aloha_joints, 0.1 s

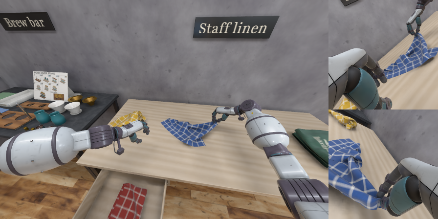R joints 68 29 -20 62 -109 70 129, 908 -295 886, 12 15 -98, 62 76 19, 0, tips 17 55 150, 32 67 154, 5 68 154. L joints 68 73 -66 131 23 -35 55, 619 205 953, 33 -19 -92, -82 43 -38, 38, tips 21 -29 153, 30 -87 155, 6 -87 154. Torso joints 483. Base. Head 9 35. Camera 201 13 1463, 81 12 -58, 15 -99 0
[1.182, 1.276, -1.158, 2.281, 0.408, -0.614, 0.954, 0.32, 0.021, -0.029, 0.153, 0.030, -0.087, 0.155, 0.006, -0.087, 0.154, 1.195, 0.499, -0.352, 1.090, -1.901, 1.222, 2.260, 0.00, 0.017, 0.055, 0.150, 0.032, 0.067, 0.154, 0.005, 0.068, 0.154, 0.483, 0.000, 0.000, 0.000, 0.149, 0.619]

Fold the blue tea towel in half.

[1.166, 1.143, -1.132, 2.310, 0.324, -0.876, 1.050, 0.32, 0.021, -0.029, 0.153, 0.030, -0.087, 0.155, 0.006, -0.087, 0.154, 1.241, 0.476, -0.361, 1.002, -1.877, 1.239, 2.177, 0.00, 0.026, 0.085, 0.135, 0.029, 0.044, 0.143, 0.007, 0.057, 0.148, 0.483, 0.000, 0.000, 0.000, 0.149, 0.619]
